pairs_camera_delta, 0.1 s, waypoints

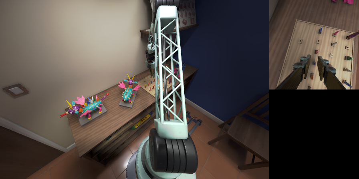R 241 -188 1197, 22 59 78, 69 47 -55, 26. Camera 832, 0 -72 -70

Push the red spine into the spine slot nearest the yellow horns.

position x=+21 y=+3 z=+12 rotation rx=+0.5 ry=-0.2 rz=-1.6
